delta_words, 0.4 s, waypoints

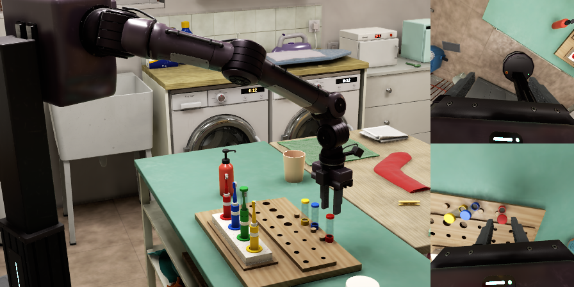R 294 684 1448, 1 100 0, 55 0 -84, 36. L -383 274 1967, 0 100 0, 69 0 -72, 110. Base. Camera 809, -1 32 95, 100 3 0

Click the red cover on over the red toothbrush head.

R down 46 tipaway 0 L right 0 tipaway 0 B500500500
